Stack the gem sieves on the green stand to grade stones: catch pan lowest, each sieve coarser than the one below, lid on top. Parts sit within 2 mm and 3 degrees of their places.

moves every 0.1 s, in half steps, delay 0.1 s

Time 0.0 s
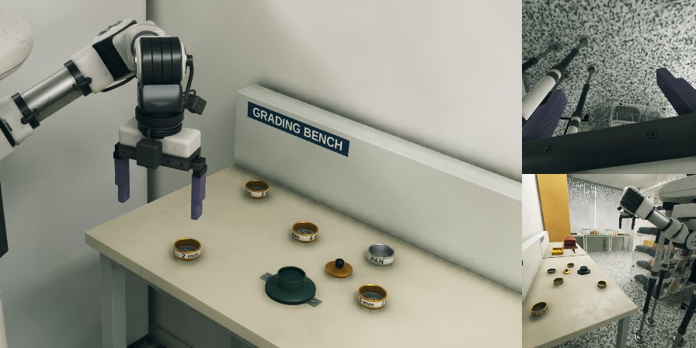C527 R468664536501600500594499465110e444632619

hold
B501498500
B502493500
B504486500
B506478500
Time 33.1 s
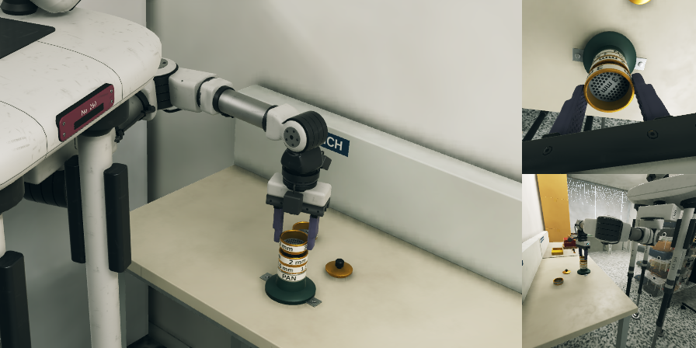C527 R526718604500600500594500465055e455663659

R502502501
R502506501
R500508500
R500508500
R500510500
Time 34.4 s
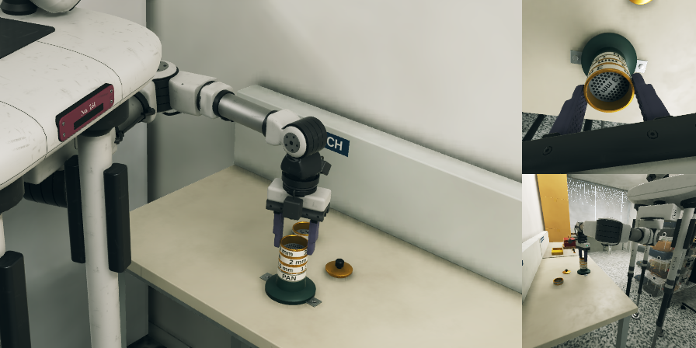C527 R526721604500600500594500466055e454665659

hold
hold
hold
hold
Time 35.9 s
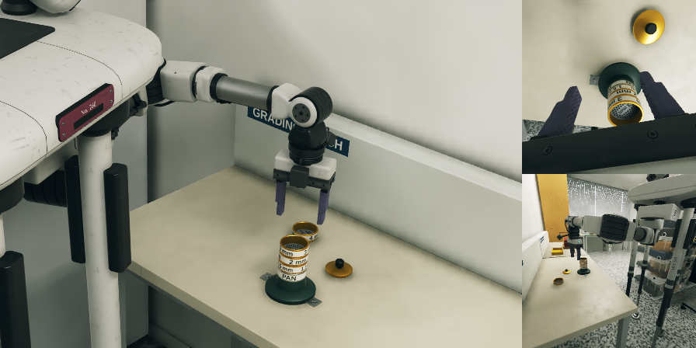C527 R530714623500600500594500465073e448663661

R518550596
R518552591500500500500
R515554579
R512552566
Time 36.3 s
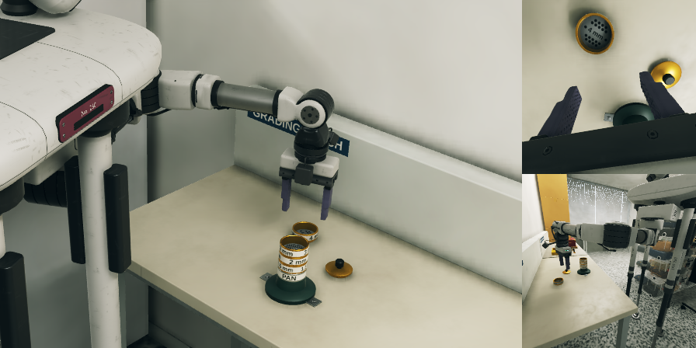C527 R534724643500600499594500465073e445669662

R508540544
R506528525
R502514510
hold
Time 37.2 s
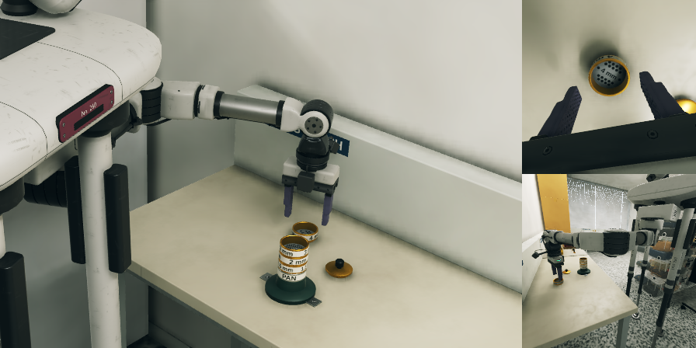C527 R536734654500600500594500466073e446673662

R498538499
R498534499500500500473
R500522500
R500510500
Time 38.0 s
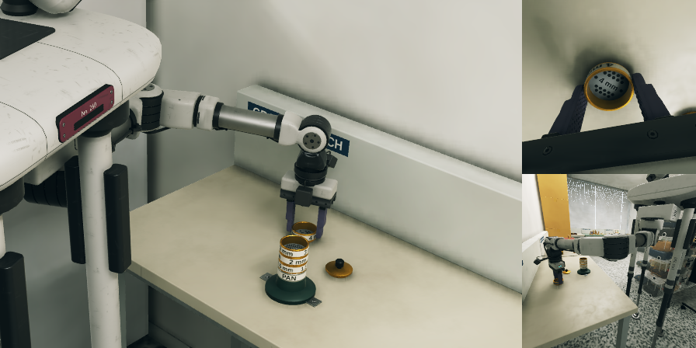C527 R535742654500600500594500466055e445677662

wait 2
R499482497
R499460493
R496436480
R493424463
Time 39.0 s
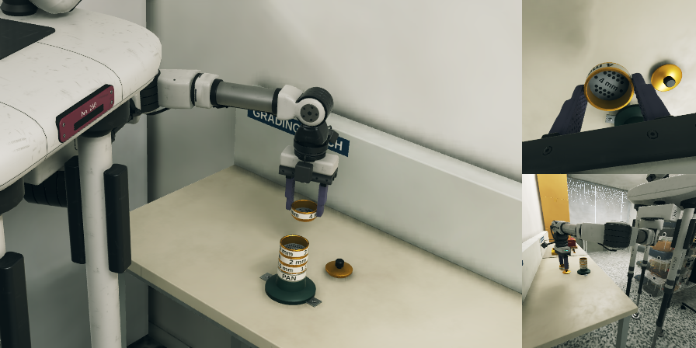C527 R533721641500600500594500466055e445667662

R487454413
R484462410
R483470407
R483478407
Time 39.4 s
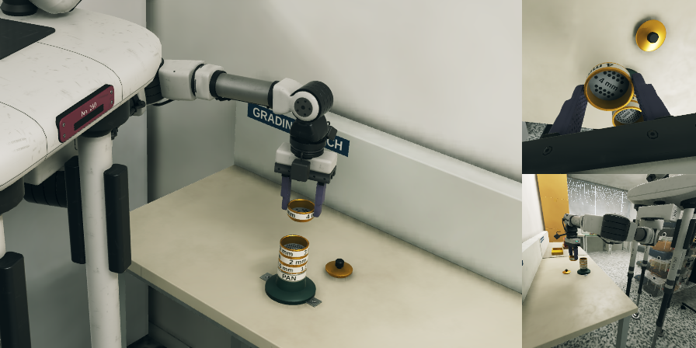C527 R530711622500600500594500465055e448662661

R486494415
R488508429
R492518456
R496522480
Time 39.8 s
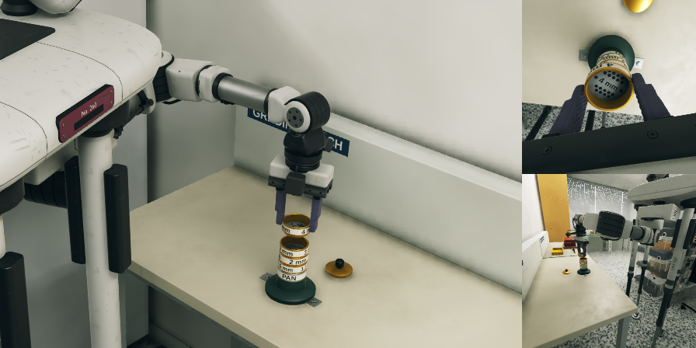C527 R527711605500600500594500465055e453659659

R499514493
R499506497
hold
R500500500
hold
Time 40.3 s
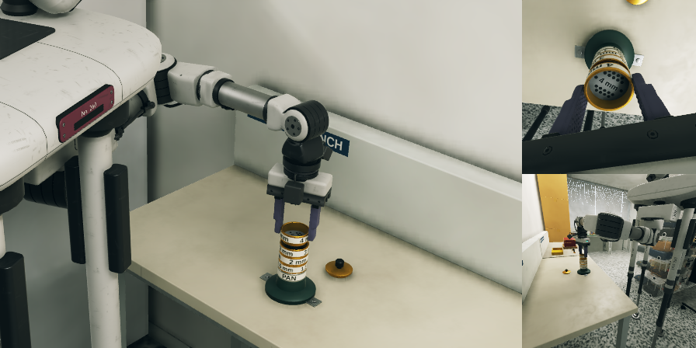C527 R526713604500600500594500465055e454661658

R500502500
R500506500
R500510500
R500510500
R500510500
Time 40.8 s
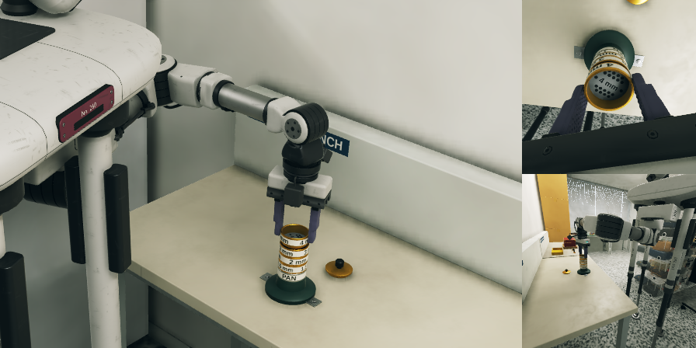C527 R526715604500600500594500465055e454661659

R500510500
hold
hold
R500502500500500500518
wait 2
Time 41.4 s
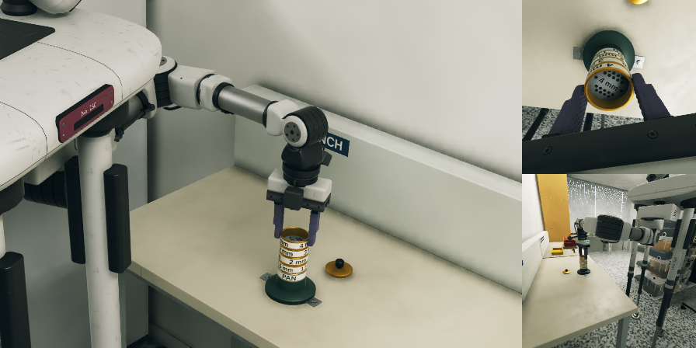C527 R526716604500600500594500465055e454662659

hold
hold
hold
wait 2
R503478504500498500500
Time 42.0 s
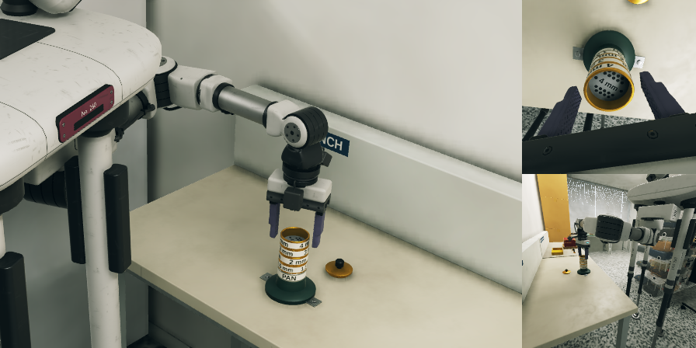C527 R526717604500600500594500465073e454662659

R508456506500494500500
R529448519502492501500
R549458533502492501469
R567494546500492500500
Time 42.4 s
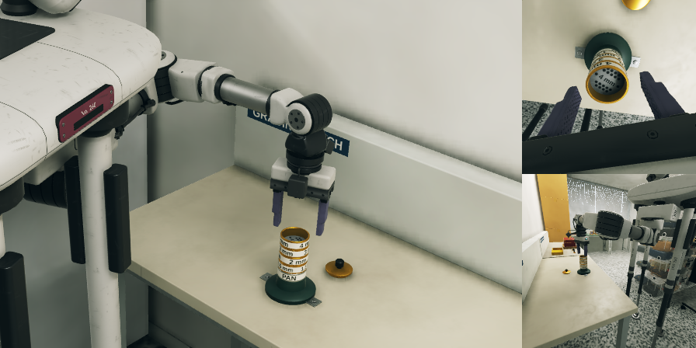C527 R529709605500600500595500469073e455658658

R576532550500492500500
R572564549500490500500
R564578542501490498500
R548584535501492498500
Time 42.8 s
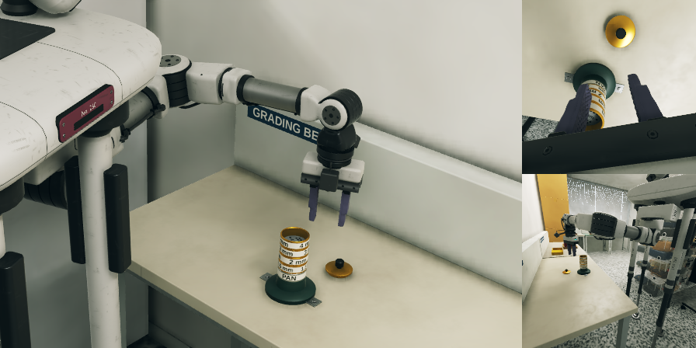C527 R544713615499600500597501475042e463661655

R535580524501492498500
R518566513501494498500
R508546506501494498500
R502522501
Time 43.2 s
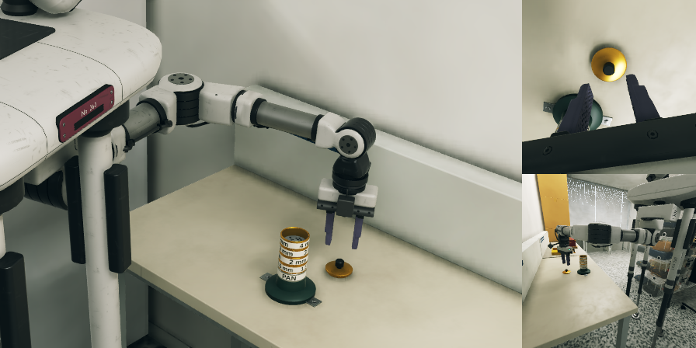C527 R552729621500600500598500481042e467669653

hold
R500500500
hold
R500504500
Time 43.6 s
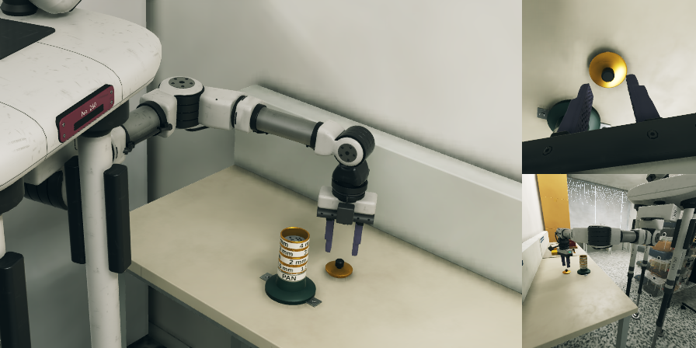C527 R552732621500600500598500482042e467670653

R499518502e502518501
R498534504
R498540504
R499536502500500500467
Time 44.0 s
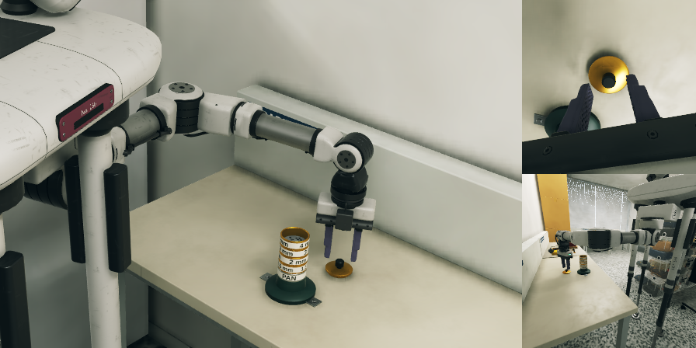C527 R552737622500600500598500482042e467673653

R500524500
hold
R500502500
hold
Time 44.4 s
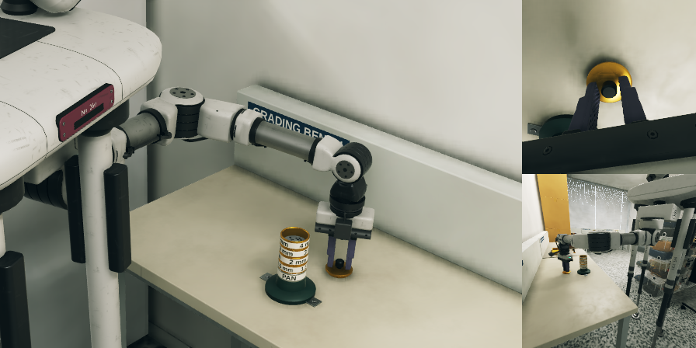C527 R552741622500600500598500482019e467676653

hold
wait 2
R500478500500502500500
R500450500500504500500
R496422498500506500500
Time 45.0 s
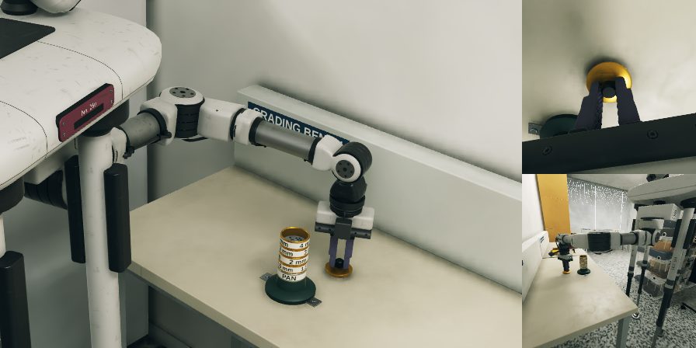C527 R552740622500600500598500482017e467675653

R492406494500506500500
R486398488500506500500
R477400484499508502500
R461410474499508502500
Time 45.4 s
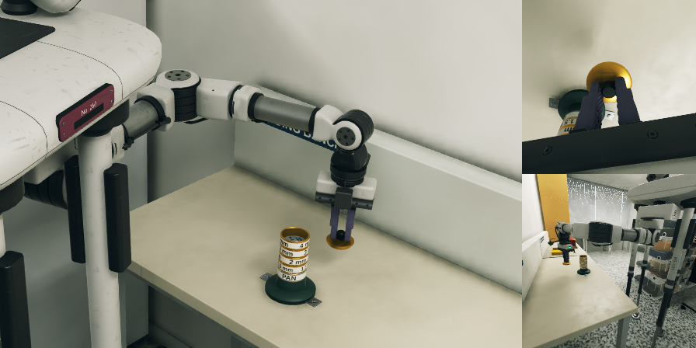C527 R550721620501600500597499478017e465665654

R449422464500508500500
R434442452500508500500
R426464446499508502500
R429492450499508502500
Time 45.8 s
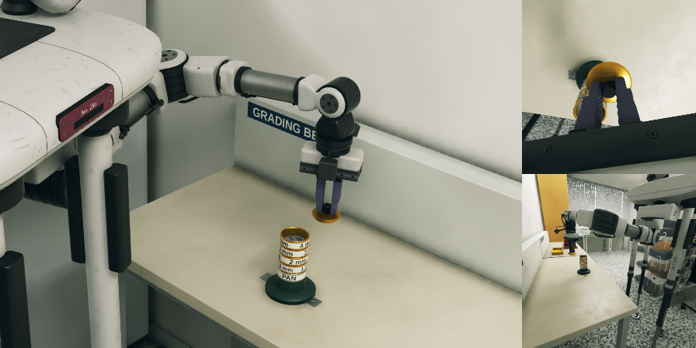C527 R539705613501600500596499472017e460657655

R441514458499506502500
R462526473500506500500
R482528487500506500500
R495518496
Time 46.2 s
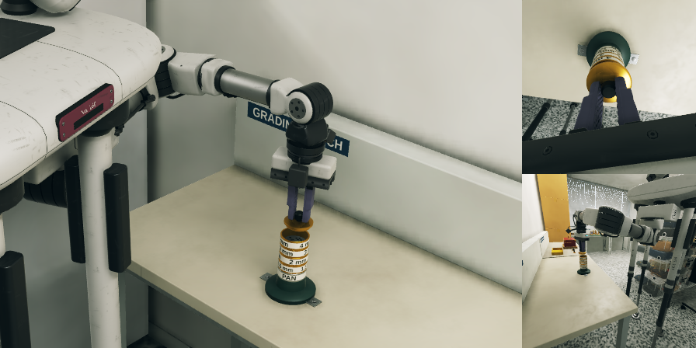C527 R527706604500600500594500467017e454656658

hold
hold
hold
R500502500
R500506500
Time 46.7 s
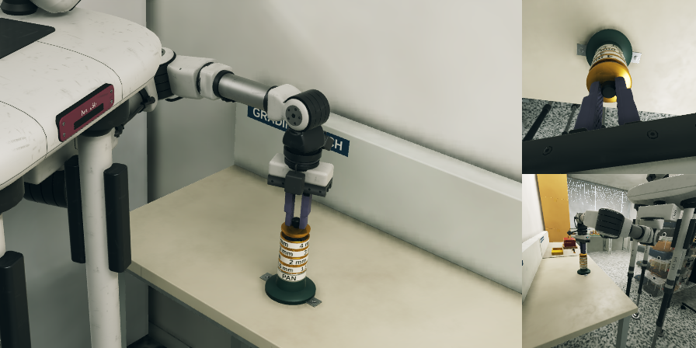C527 R526708604500600500594500465017e454657658

R500510500
R500510500
R500510500
R500510500
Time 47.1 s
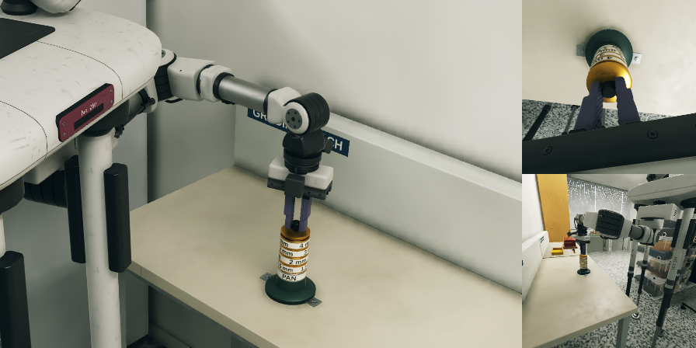C527 R526710604500600500594500465017e454658658

R500508500
hold
hold
R500500500
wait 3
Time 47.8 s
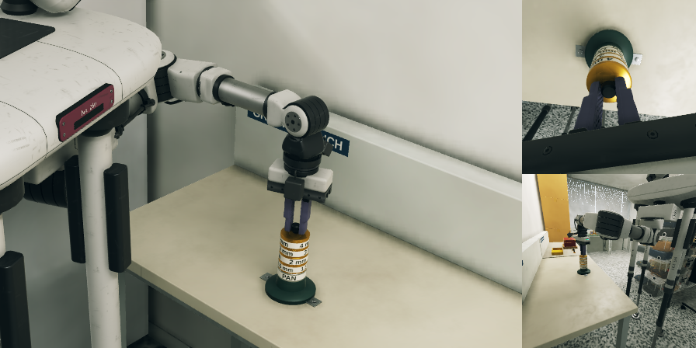C527 R526711604500600500594500465017e454659658

R500500500500500500519
hold
hold
hold
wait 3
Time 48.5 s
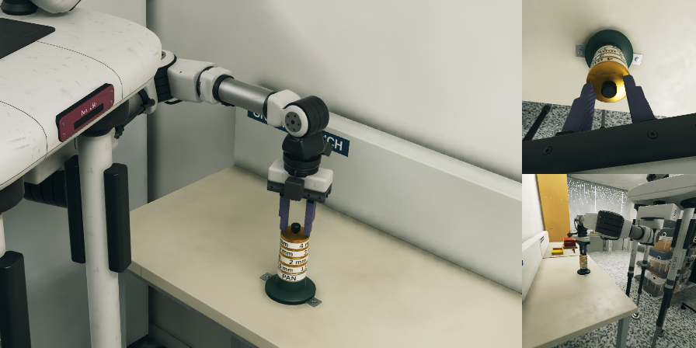C527 R526711604500600500594500465036e454659658

hold
R500482500
R502462501
R501440503
R499428502
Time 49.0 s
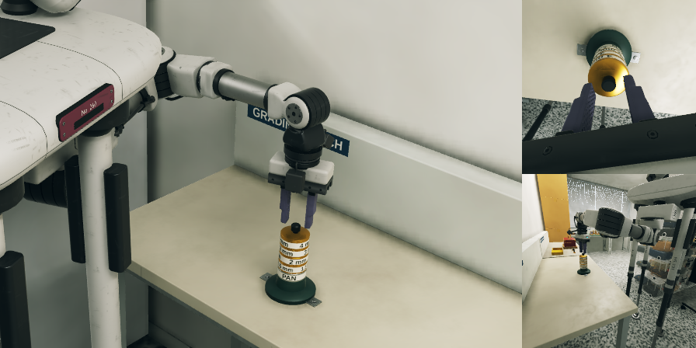C527 R526706604500600500594500465036e454657658

R500438500
R500460500
R500480500
hold
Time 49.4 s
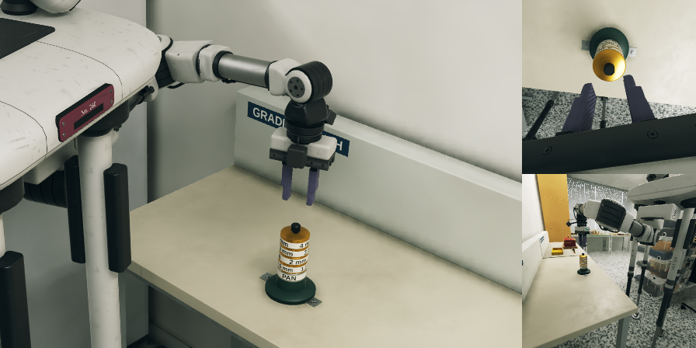C527 R526694604500600500594500465036e454651657

hold
hold
hold
hold
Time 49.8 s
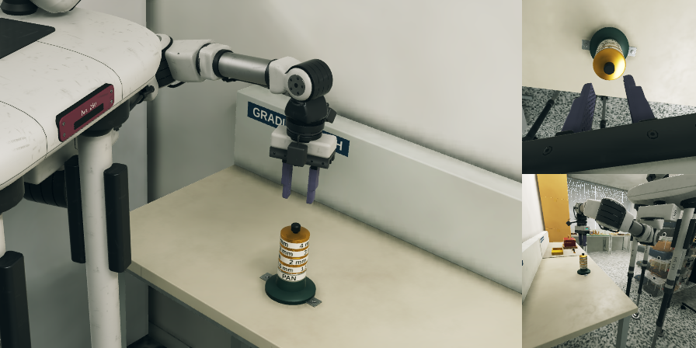C527 R526694604500600500594500465036e454650656

hold
hold
hold
hold
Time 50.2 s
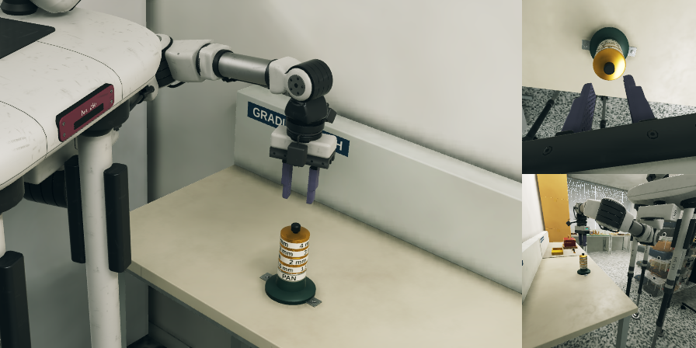C527 R526694604500600500594500465036e454650656

done
